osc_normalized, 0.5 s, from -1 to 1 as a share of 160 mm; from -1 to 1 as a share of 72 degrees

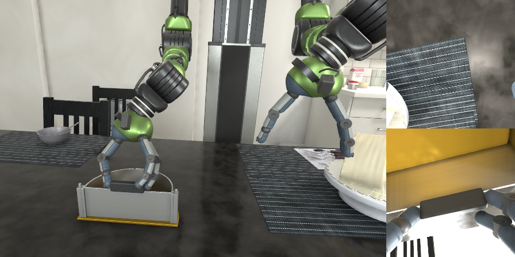R 661 -189 94, 54 9 -84, -2 100 9, 60, tips 0 -39 145, 12 43 147, -12 32 145. L 618 149 202, 0 0 -100, -14 -99 0, 126, tips 0 75 145, 12 -74 147, -12 -74 147. Base. Camera 1083 16 346, -95 -16 -28, -18 98 4

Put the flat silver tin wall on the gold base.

[0.000, 0.000, 0.000, 0.000, 0.000, 0.000, -0.30, 0.000, -0.084, 0.000, 0.000, 0.073, -0.002, 0.000, 0.090, 0.006, 0.000, 0.000, 0.000, 0.000, 0.000, 0.000, -1.00, 0.000, 0.000, 0.000, 0.000, 0.000, 0.000, 0.000, 0.000, 0.000, 0.000, 0.000, 0.000]
